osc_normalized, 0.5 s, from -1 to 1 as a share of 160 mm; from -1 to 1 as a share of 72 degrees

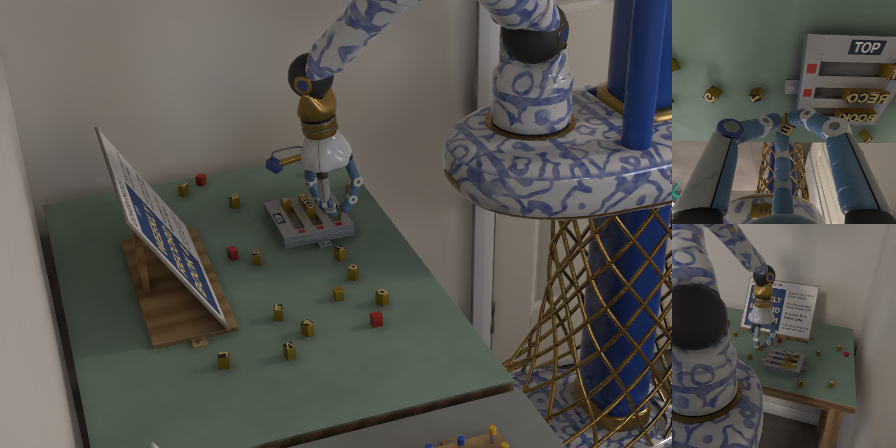R 434 4 79, -11 -1 -99, -48 -88 7, 13, tips 0 -12 145, 14 5 146, -15 6 146. Base. Camera 915 1582 990, -25 -83 -50, -95 32 -5

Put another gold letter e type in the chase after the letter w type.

[0.266, -0.593, -0.062, 0.045, 0.064, 0.319, 1.00, 0.000, 0.000, 0.000, 0.000, 0.000, 0.000, 0.000, 0.000, 0.000, 0.000, 0.000, 0.000]
